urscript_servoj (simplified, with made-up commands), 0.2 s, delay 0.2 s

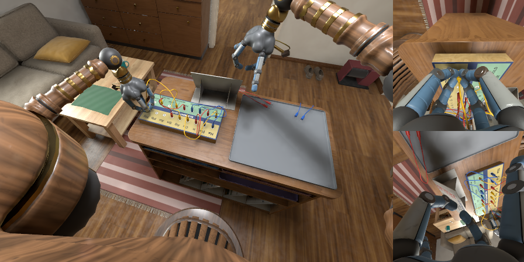R joints 19 92 -85 70 104 -86 -65, 786 27 253, -9 27 -96, -44 85 28, 15, tips 0 -17 163, 139 0 163, 0 17 163, -145 0 158. L joints 84 67 -88 106 84 -90 -112, 575 451 63, 2 -30 -95, 70 68 -21, 5, tips 0 12 177, 10 -1 178, 1 -12 177, -15 0 178. Torso joints 290. Base. Camera 104 24 722, 53 17 -83, 31 -95 0
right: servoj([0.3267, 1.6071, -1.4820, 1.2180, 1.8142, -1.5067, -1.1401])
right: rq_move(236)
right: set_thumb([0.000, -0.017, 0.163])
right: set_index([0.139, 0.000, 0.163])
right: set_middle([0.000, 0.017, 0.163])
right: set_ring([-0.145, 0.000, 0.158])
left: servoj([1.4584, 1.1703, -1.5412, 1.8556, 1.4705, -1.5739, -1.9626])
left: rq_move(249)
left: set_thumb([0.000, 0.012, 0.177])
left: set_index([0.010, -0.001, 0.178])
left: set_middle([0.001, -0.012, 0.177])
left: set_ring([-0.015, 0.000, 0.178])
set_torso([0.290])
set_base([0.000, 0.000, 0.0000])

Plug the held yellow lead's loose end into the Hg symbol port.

right: servoj([0.3485, 1.5823, -1.5383, 1.1090, 1.7321, -1.5423, -1.4551])
right: set_index([0.146, 0.000, 0.158])
right: set_ring([-0.147, 0.000, 0.158])
left: servoj([1.4585, 1.1669, -1.5456, 1.8527, 1.4664, -1.5708, -1.9654])
left: rq_move(255)
left: set_thumb([0.000, -0.011, 0.161])
left: set_index([-0.025, 0.000, 0.150])
left: set_middle([0.000, 0.022, 0.151])
left: set_ring([0.022, 0.000, 0.151])
set_torso([0.291])
set_base([0.000, 0.000, -0.0001])
